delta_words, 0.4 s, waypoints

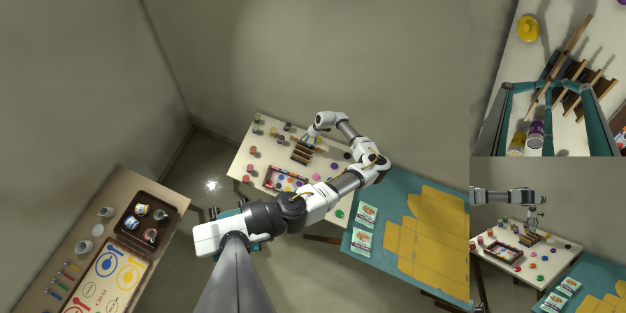R 475 1094 523, 0 100 0, -47 0 -88, 8, tips 0 -11 200, 8 6 199, -8 6 199. Base. Camera 1142, -1 93 36, 100 1 0

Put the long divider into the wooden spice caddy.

R up 16 near 1 tipaway 0 close 8t500513495i491491495m509491496 B500500500
